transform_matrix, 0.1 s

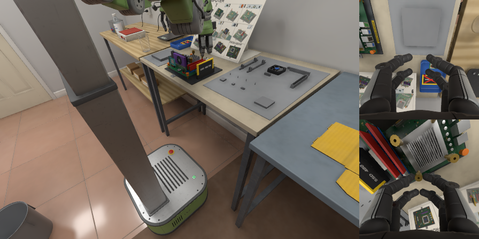R 464 91 873, 0 0 -100, 51 86 0, 15, tips 19 -15 147, 18 16 147, -18 8 143, -18 -8 144. L 460 398 952, 0 0 -100, 4 100 0, 28, tips 18 22 146, 18 -22 147, -18 -23 147, -18 22 146. Base. Camera -132 -549 1193, 37 65 -66, 80 -59 -13
right matrix: -0.859 0.512 0.000 0.464 0.512 0.859 -0.002 0.091 -0.001 -0.002 -1.000 0.873; gripper: 0.015; thumb: 0.019 -0.015 0.147; index: 0.018 0.016 0.147; middle: -0.018 0.008 0.143; ring: -0.018 -0.008 0.144
left matrix: -0.999 0.041 -0.001 0.460 0.041 0.999 0.003 0.398 0.001 0.003 -1.000 0.952; gripper: 0.028; thumb: 0.018 0.022 0.146; index: 0.018 -0.022 0.147; middle: -0.018 -0.023 0.147; ring: -0.018 0.022 0.146
base: 0.000 0.000 0.000

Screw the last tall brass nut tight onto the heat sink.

right matrix: -1.000 0.011 0.000 0.466 0.011 1.000 -0.002 0.100 0.000 -0.002 -1.000 0.873; gripper: 0.020; thumb: 0.019 -0.018 0.146; index: 0.018 0.018 0.147; middle: -0.018 0.010 0.143; ring: -0.018 -0.010 0.144
left matrix: -0.999 0.041 0.000 0.460 0.041 0.999 0.002 0.398 0.001 0.002 -1.000 0.952; index: 0.018 -0.021 0.147; ring: -0.018 0.023 0.146
